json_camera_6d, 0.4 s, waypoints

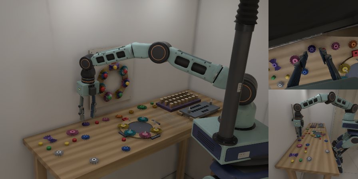R -235 129 1493, -8 92 38, 76 -19 62, 50. Base. Camera 1490, 5 -94 -35
{"arm": {"position": [-0.235, 0.129, 1.493], "rotation": [-0.647, -0.338, 0.683, 0.759, -0.195, 0.622], "gripper": 0.050}, "base": [0.000, 0.000, 0.000]}

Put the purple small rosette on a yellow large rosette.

{"arm": {"position": [-0.244, 0.134, 1.497], "rotation": [-0.645, -0.352, 0.678, 0.758, -0.191, 0.623], "gripper": 0.050}, "base": [0.000, 0.000, 0.000]}
